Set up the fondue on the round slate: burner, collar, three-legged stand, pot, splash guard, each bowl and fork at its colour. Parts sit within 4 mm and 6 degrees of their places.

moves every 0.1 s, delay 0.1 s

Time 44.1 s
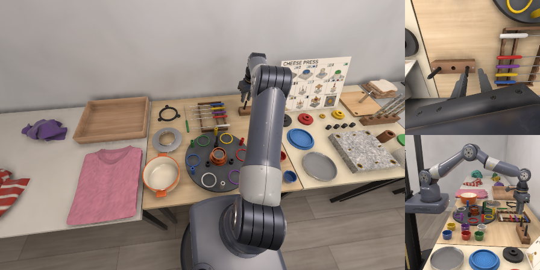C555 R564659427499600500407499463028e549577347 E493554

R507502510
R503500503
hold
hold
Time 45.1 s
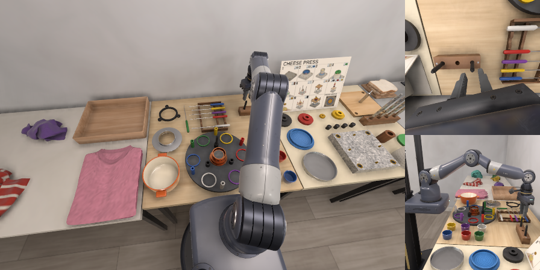C555 R566660429500600501407500463028e550581348 E493554

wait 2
R500509498500501499500
R500519498
R500526498
R500526499
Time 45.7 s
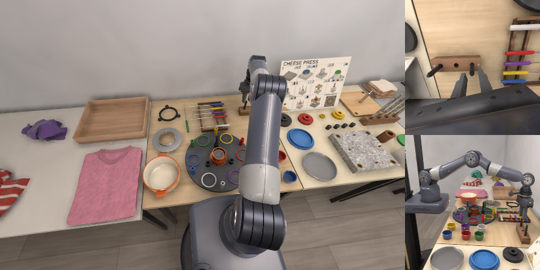C555 R566667429500600501407501464028e550583349 E493554

R500522499
R500517499
R500511499
R500507499
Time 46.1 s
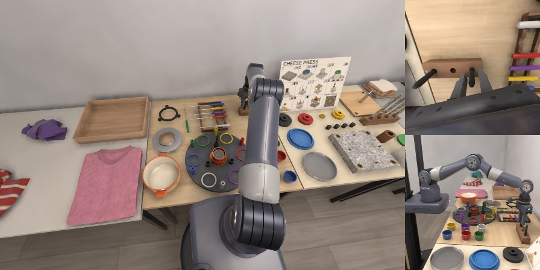C555 R566675429500600501407501464028e550587351 E493554

hold
hold
R500499499500500500472
hold
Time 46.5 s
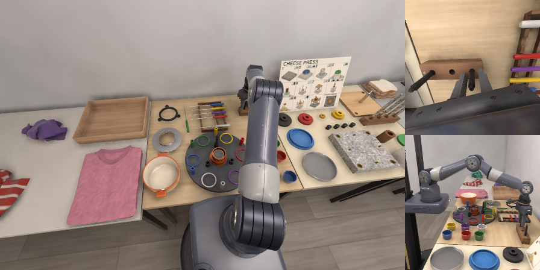C555 R566676429500600501407501464023e550588351 E493554

R500499499
hold
hold
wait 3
R501487501
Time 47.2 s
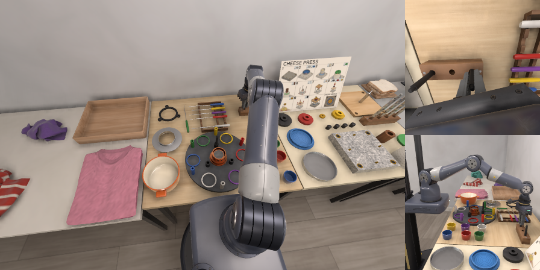C555 R566676429500600501407501464011e550588351 E493554

R500474501
R497463490
R492460475
R487469460
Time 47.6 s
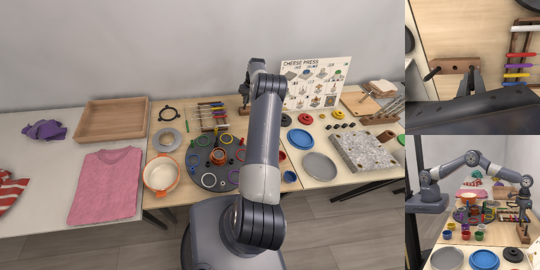C555 R563660423501600501407501464011e549575346 E493554

R484482452
R483490448
R483493446
R483496446
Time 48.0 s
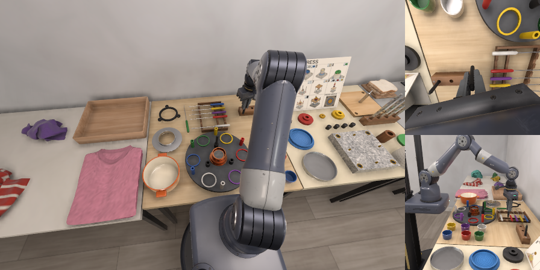C554 R556657400501600502407501464011e545554332 E493554

R482498445
R482500445
R483502446
R483504446
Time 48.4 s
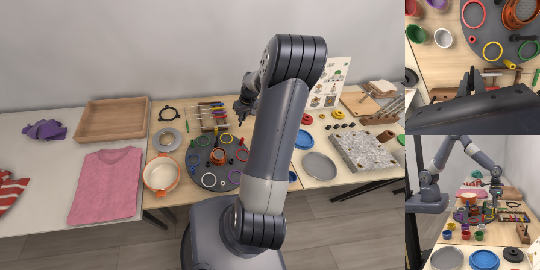C554 R549657381501600501407501464011e541541319 E493554

R483506446
R483507446
R484509447
R485509449
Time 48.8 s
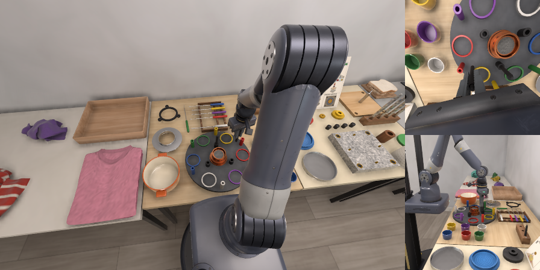C554 R540661355501600501407501464011e537534308 E493554

R487509455
R490507464
R493505474
R497502487
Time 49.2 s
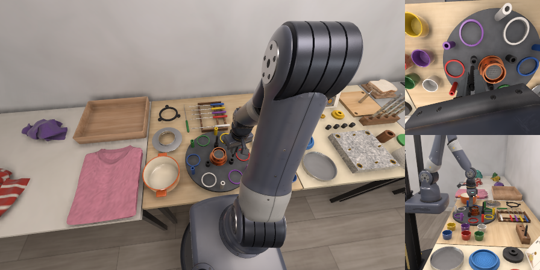C554 R537664342501600501407501464011e535531302 E493554

hold
hold
hold
hold
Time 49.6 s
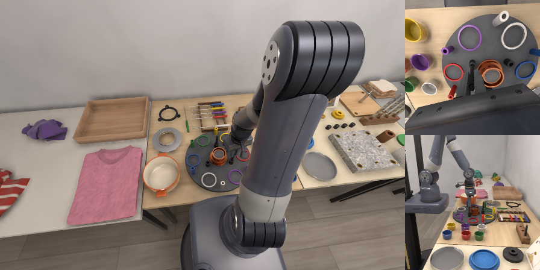C554 R536665341500600501407501464011e535531302 E493554

hold
hold
R501500500
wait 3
R500500500
R500502500
R500503500
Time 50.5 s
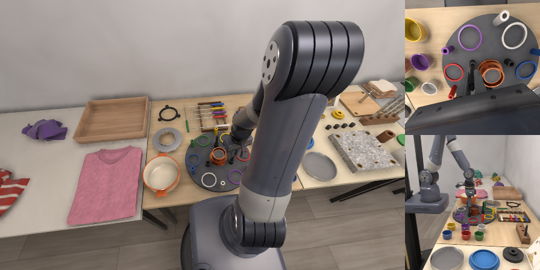C554 R536665341500600501407501464011e535532303 E493554

R500504500
R500505500
R501506499
R501505499
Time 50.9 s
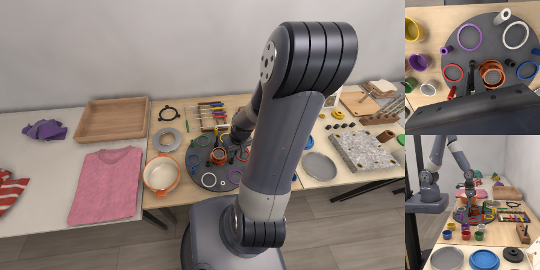C554 R536667341500600501407501464011e535533305 E493554

R500503500
R500502500
hold
R501501499
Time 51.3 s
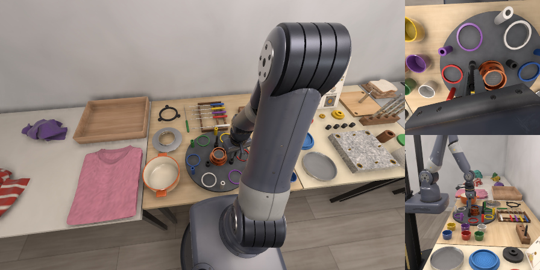C554 R536669341500600501407501464011e535533306 E493554

R500503500
R500505500
R500505500
R501505499
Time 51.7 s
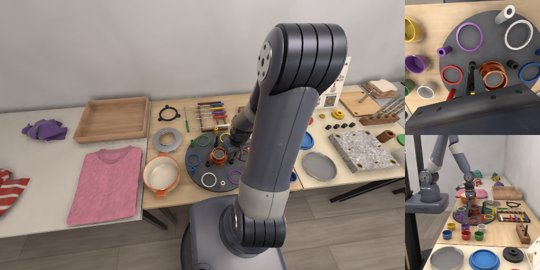C554 R536671341500600501407501464011e535534309 E493554

R501505499
R500505499
R500505500
R500504500
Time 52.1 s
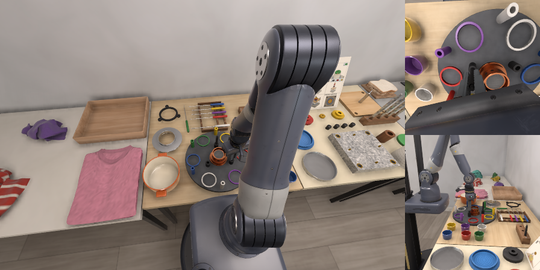C554 R536673341500600501407501464011e535536311 E493554

R501502500
hold
hold
R500500500500499500513
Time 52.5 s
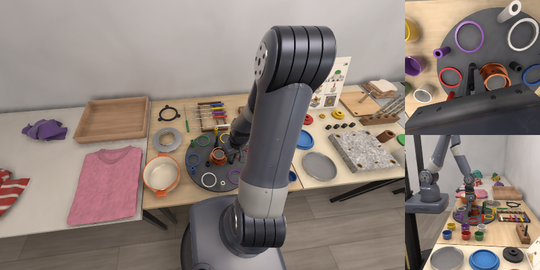C554 R536674341500600501407501464011e535536312 E493554

hold
R500500499500500500500
hold
hold
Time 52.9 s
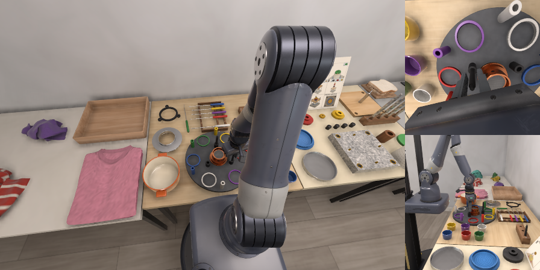C554 R536674341500600501407501464024e535536312 E493554

hold
R499488498
R499475497
R501466502501500501500
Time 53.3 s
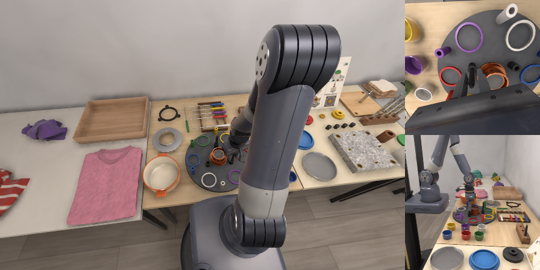C554 R536669341500600501407501464024e535533306 E493554

R505463509502499502500
R511466520502499502500
R517471529502499501500
R521479537503498501500
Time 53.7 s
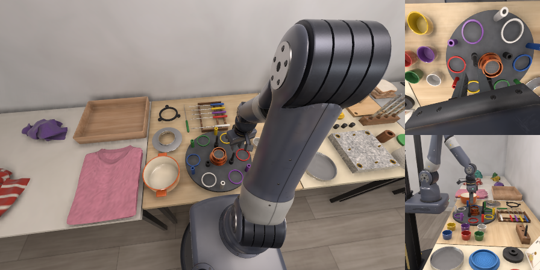C554 R541653351498600504407500462024e537529296 E493554

R524485542504498502504
R527491546504498502500
R528496547503498501500
R529500548503498501500
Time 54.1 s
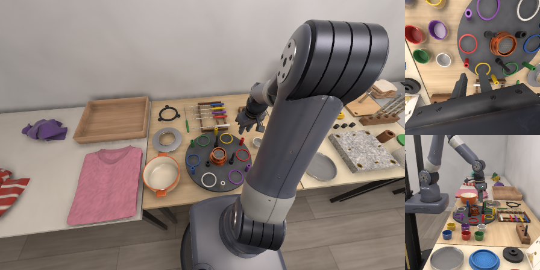C554 R551649368495600509409499460028e542532304 E493554

R529502549504498501500
R529504548504498501500
R529505547504498501500
R529506546504499502500
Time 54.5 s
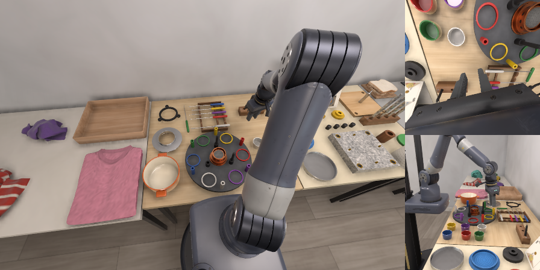C554 R566651391492599514410499456028e549541317 E493554

R529507546504499501500
R528508546504498501500
R528508546504498501500
R528508545504499501500
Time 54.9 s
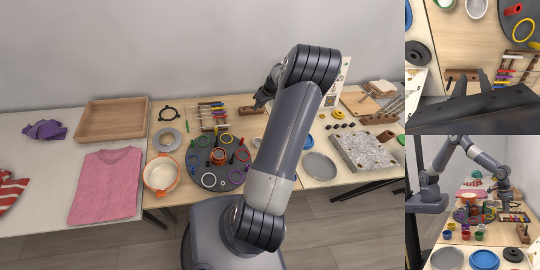C554 R578655411490598518411500454028e557555330 E493554

R526508542504499501500
R524508538504499501500
R522507534503499501500
R518505528503499501500
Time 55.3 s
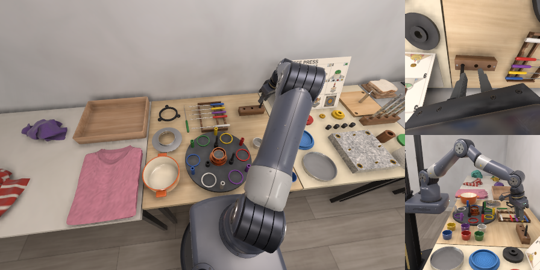C554 R588658426488597522412500453028e564572340 E493554

R513503521
R506500511
hold
R500499499
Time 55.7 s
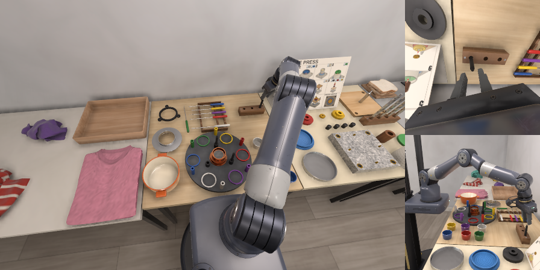C555 R591659431488596523412500452028e567580343 E493554

R500499499
R500501500
R498509500501499500500
R497518500
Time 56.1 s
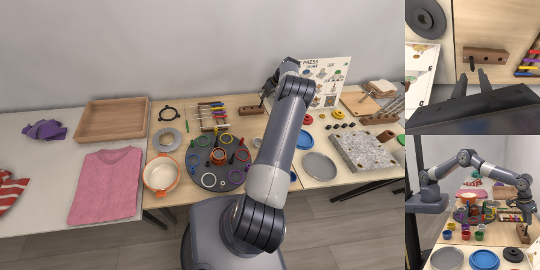C554 R591661432487596524412501452028e567580343 E493554

R498524501
R498525502
R498522502
R499517501
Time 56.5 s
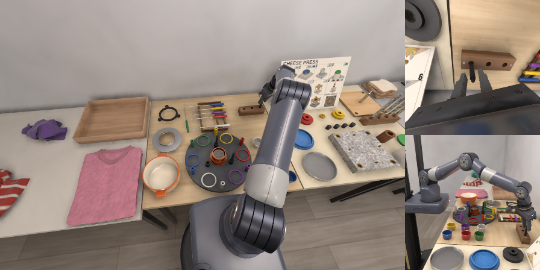C555 R590671433487596524413500452028e567586345 E493554

R499511501
R499506500
R499502499
R500500499
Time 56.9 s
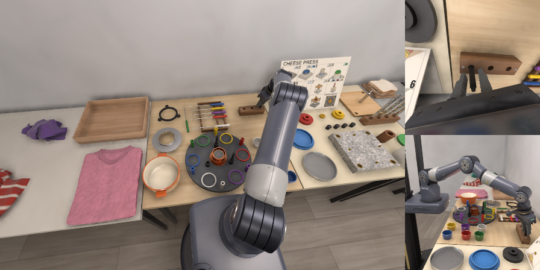C554 R590675433487596524413501452028e567588346 E493554

hold
R500499499500500500472
hold
hold
hold
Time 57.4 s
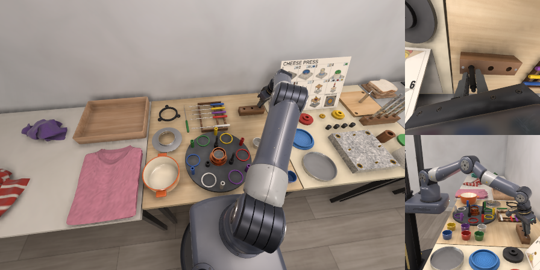C554 R590675433487596524413501452012e567589346 E493554

hold
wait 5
R499498498
hold
hold
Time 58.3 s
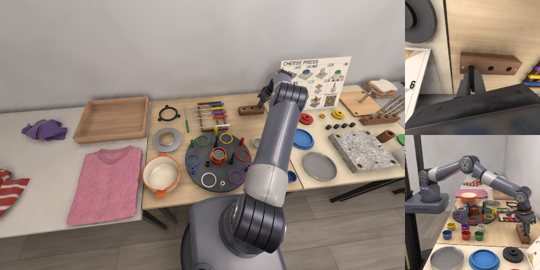C555 R590675433487596524413501452011e567588346 E493554

hold
R501487500
R501474500
R496464494500496500500
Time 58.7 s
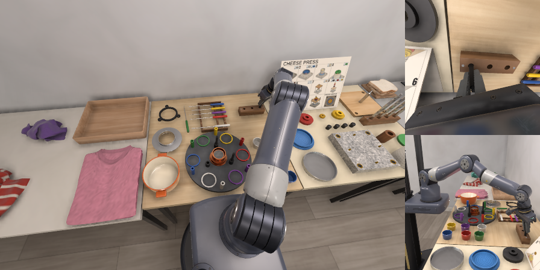C555 R590669433487596524412501452011e567585345 E493554

R488461486500492500500
R480458478500489500500
R474460471500487500500
R471465467500486500500
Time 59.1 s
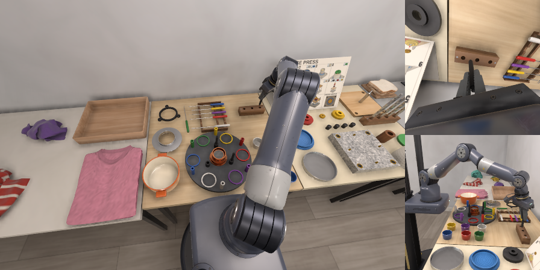C554 R582653425484596522421501439011e562568338 E493554

R468468463500486500500
R467473461499486500500
R465476459499485500500
R466481459499485501500
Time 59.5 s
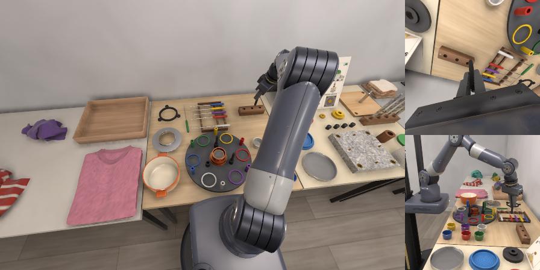C554 R568641409481596518436502424011e555550326 E493554

R464484457500485501500
R463488457500485500500
R463491456499485500500
R463495456499486500500
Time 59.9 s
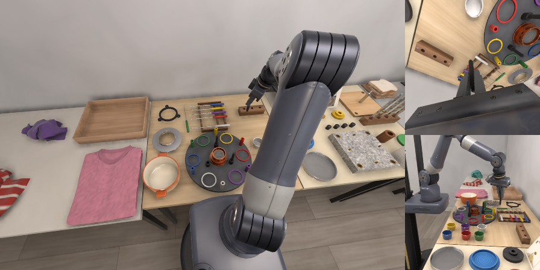C554 R552636391477596514454501411011e547538312 E493554

R463499456500486500500
R463503457500485500500
R465505458499485501500
R465509458499486501500
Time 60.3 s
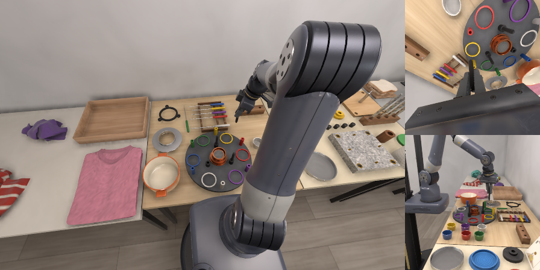C554 R534638370474596507477501403011e540531301 E493554

R465514459500486500500
R465519459500485500500
R467522461500485500500
R469526462500485500500
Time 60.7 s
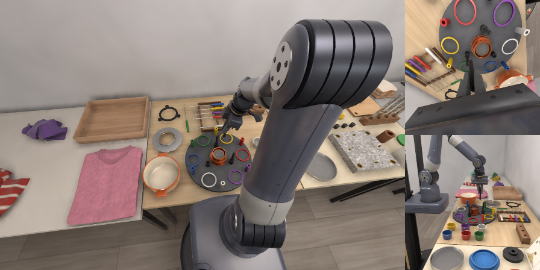C554 R521645355474596502497502400011e535529295 E493554

R471529464500485501500
R474530468499487501500
R477529472499488500500
R484524480500490500500
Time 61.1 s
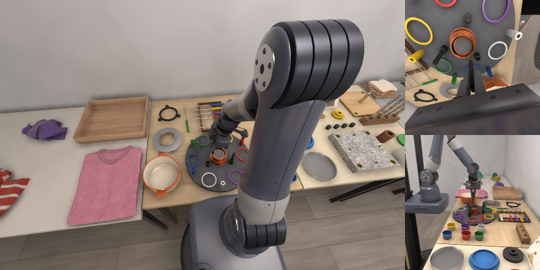C554 R508660340474596496519501402011e530530300 E493554

R490517486500493500500
R495509492
hold
hold
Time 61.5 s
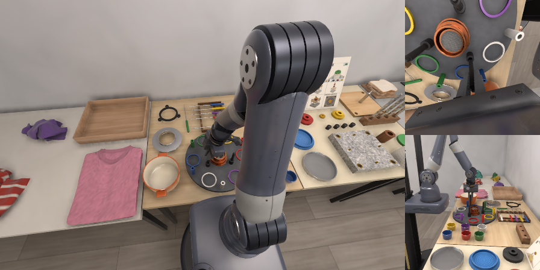C554 R506664337474596495523501403011e527532303 E493554

hold
hold
hold
R501500501
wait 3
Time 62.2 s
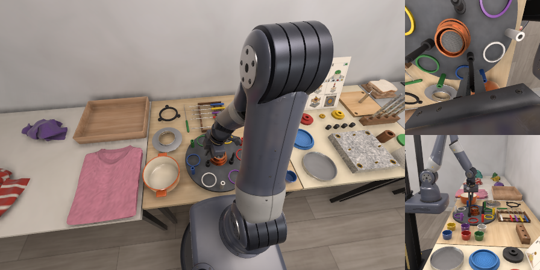C554 R506664338474596495523501403011e528532303 E493554

R500500499
R500502499500499501500
R500503500
R501504500
R501505500
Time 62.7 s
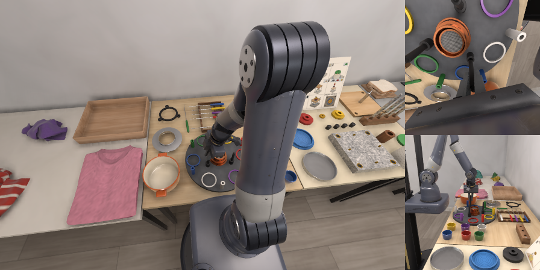C554 R506665338473596494524501403011e527533305 E493554

R500506499
R500505499
R500503499
R501501500
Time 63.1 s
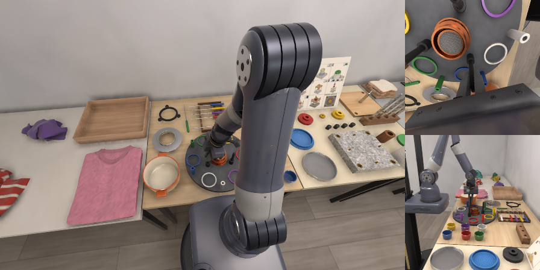C554 R505667338473596494524501403011e527534307 E493554

R501499500
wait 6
R501500499
hold
R501500499
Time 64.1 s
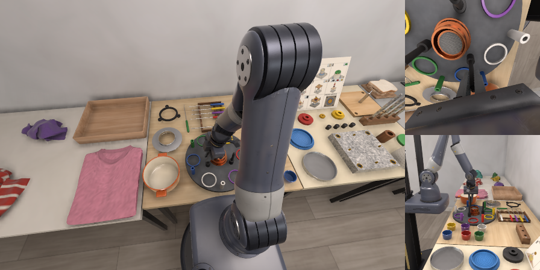C554 R506667338473596495524501403011e527534307 E493554

R502500500
R502501501
R501501501
R500501501
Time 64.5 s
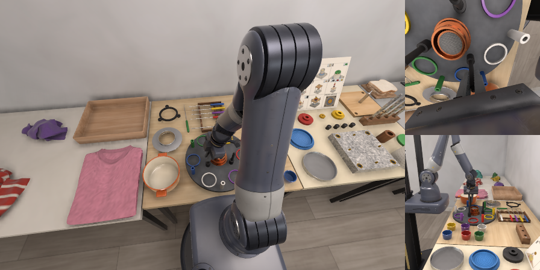C554 R506667338473596494524501403011e527534308 E493554

R499501501
R498501500
R498501499
R499501498
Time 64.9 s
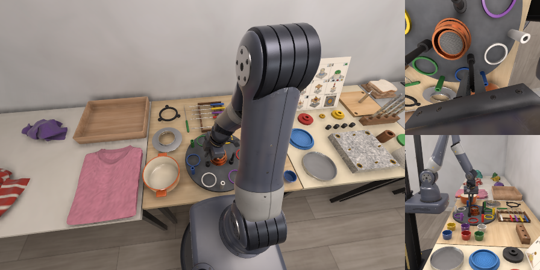C554 R505667338474596495524501403011e527534307 E493554

R501501498
hold
R502501498
R502502499
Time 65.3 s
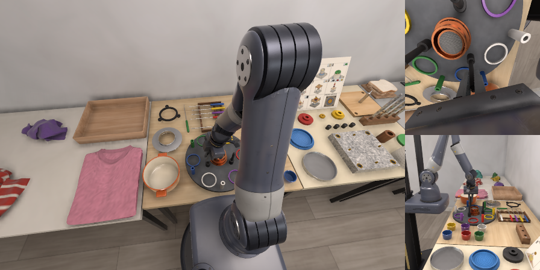C554 R506667338473596495524502403011e527534307 E493554

R501503500
R501499500500500500500
hold
R500500500
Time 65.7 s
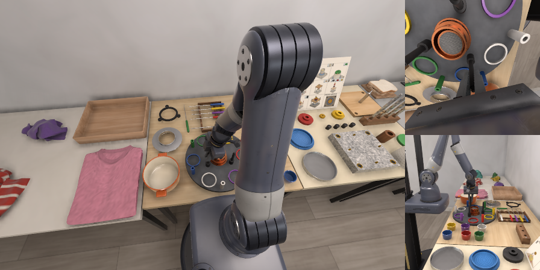C554 R506667338473596495524501403011e527534307 E493554

hold
hold
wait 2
R501500499500500499500
R502501498
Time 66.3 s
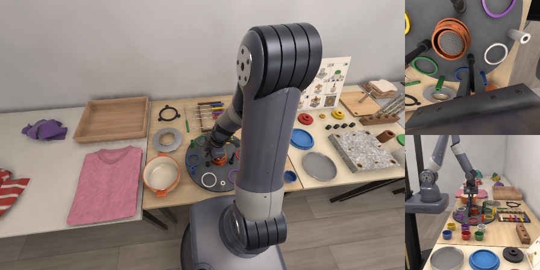C554 R506667338473596495524501403011e527534307 E493554

hold
R503501500
R502501501
R501501501499500499500
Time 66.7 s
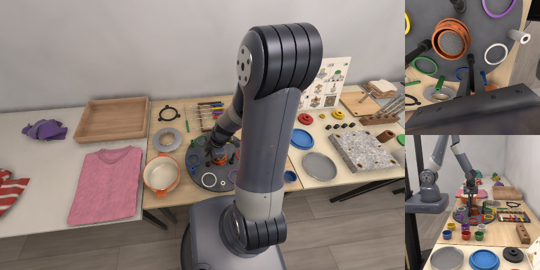C554 R506667338473596495524501403011e527534308 E493554

R500501501
R498501500
R498501499
R499501498
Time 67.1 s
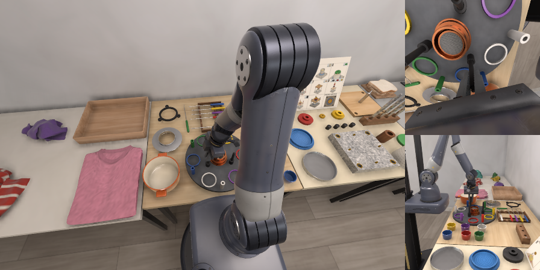C554 R505667338474596494524501403011e526534307 E493554

R500501497
R501501497
R503501498
hold
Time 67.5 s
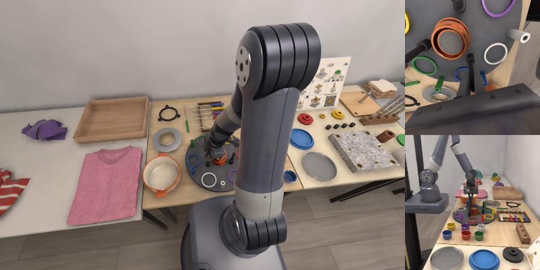C554 R505667337474596495524501403011e527534307 E493554

R502502500
R501503500
R500504500
R500505500
